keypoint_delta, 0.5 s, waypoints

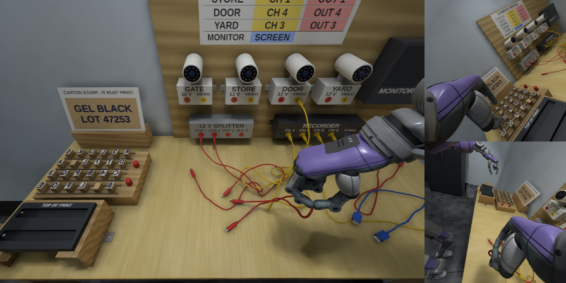R 169 290 151, 3 97 -23, -90 12 42, 0, tips 18 38 107, 19 51 109, 6 45 62, -10 43 56. L -460 294 204, 14 93 35, -35 38 -86, 17, tips 15 -24 124, 16 -69 125, 6 -43 74, -10 -40 66. Base. Head 0 43. Camera 516, 0 68 74, 100 0 0

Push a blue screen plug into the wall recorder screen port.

R566569491502503516500502512t501507496i502492495m500499501r500499501 L500500500500500500500500500t500499499i500500500m500500499r500500499
